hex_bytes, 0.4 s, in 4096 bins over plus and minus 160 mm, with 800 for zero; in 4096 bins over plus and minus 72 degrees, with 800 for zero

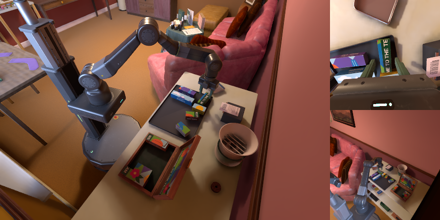R 255 695 733, 0 100 0, 79 0 -61, 56. Base. Camera 768, 0 76 65, 100 0 0

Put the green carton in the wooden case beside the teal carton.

7F88079388008008007C8800800800
